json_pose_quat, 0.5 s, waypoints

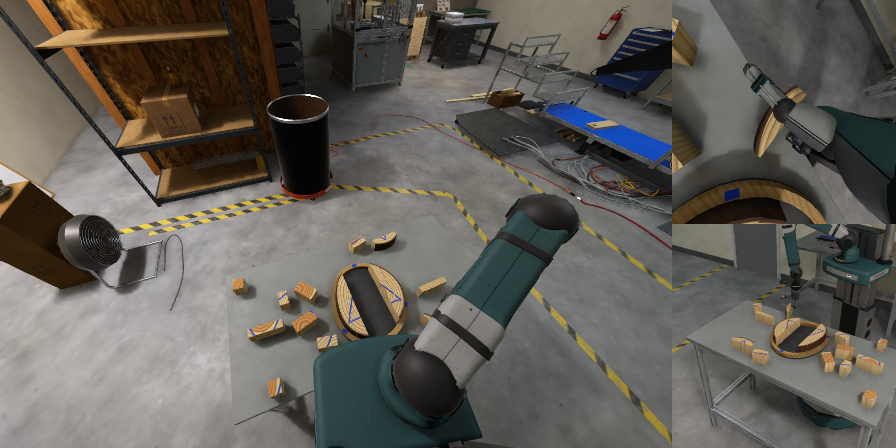R 264 -211 74, 52 29 -80, -70 -38 -60, 0, tips 113 56 54, 22 52 77, 5 52 79. Base. Camera 17 163 976, 65 -8 -76, -12 -99 0
{"arm": {"position": [0.264, -0.211, 0.074], "rotation": [0.274, -0.815, 0.485, -0.159], "gripper": 0.000, "thumb": [0.113, 0.056, 0.054], "index": [0.022, 0.052, 0.077], "middle": [0.005, 0.052, 0.079]}, "base": [0.000, 0.000, 0.000]}

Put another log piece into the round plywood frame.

{"arm": {"position": [0.263, -0.211, 0.037], "rotation": [0.273, -0.815, 0.485, -0.160], "thumb": [0.112, 0.054, 0.057], "index": [0.022, 0.053, 0.077], "middle": [0.005, 0.053, 0.080]}}
